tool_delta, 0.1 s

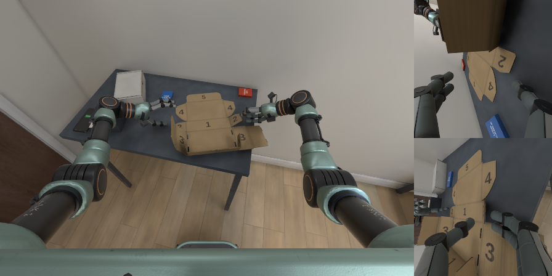R 175 602 536, -71 64 30, 69 70 16, 28, tips 0 -23 145, 12 22 147, -12 22 146. L -172 594 540, 83 47 30, -44 88 -16, 104, tips 0 61 145, 12 -60 147, -12 -61 147. Base. Head 0 55. Camera 1444, 0 82 57, 100 0 0

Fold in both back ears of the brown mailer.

R502501507500497503501t500500500i500500499m500500500 L500500500500500500499t500500500i500500500m500500501 B500500500 E500500
